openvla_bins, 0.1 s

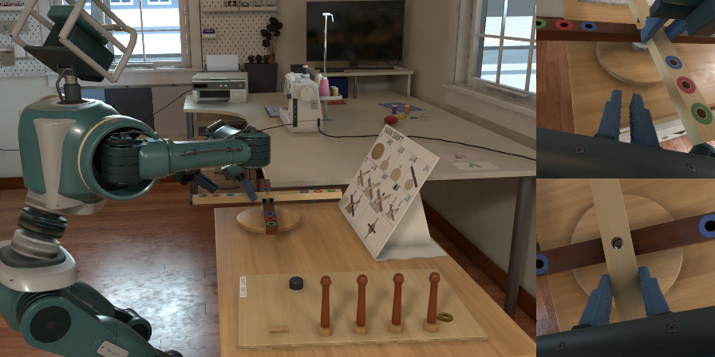R -46 47 1707, 45 85 27, 5 28 -96, 32. L -171 29 1785, 82 56 -11, -30 27 -91, 12. Base. Camera 625, -1 -96 -29

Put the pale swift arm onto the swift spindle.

128 131 129 128 128 128 0 128 128 128 128 128 128 27 128 128 128
